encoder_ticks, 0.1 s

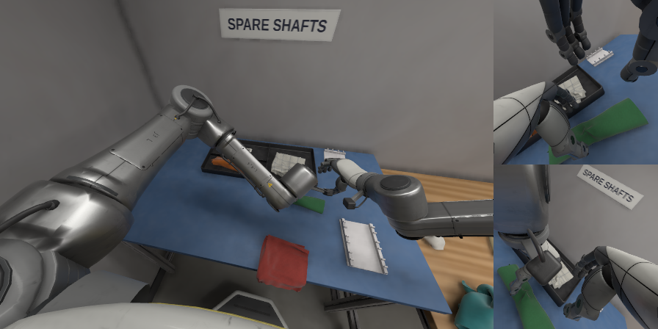R joints 84 76 -120 137 -13 -49 114, 547 -185 173, 31 12 -94, 87 35 34, 60, tips 12 13 134, 25 89 135, 7 89 136, -11 90 132. L joints 88 22 -107 113 35 -75 127, 556 -101 77, 4 -7 -100, -100 4 -4, 71, tips 11 -7 134, 25 -94 135, 6 -94 135, -12 -95 131. Torso joints 830. Base. Head 12 46. Camera 135 15 630, 68 15 -72, 21 -98 0
3007,2914,682,3605,1904,1485,3341,60,12,13,134,25,89,135,7,89,136,-11,90,132,3052,2301,830,3337,2448,1190,3498,71,11,-7,134,25,-94,135,6,-94,135,-12,-95,131,830,0,0,2048,2185,2571

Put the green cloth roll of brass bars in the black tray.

3006,2914,682,3605,1904,1485,3341,61,13,13,134,25,88,136,7,89,136,-11,90,132,3050,2280,839,3320,2456,1184,3498,71,11,-7,134,25,-93,135,6,-95,135,-12,-95,131,831,1,13,2047,2185,2570
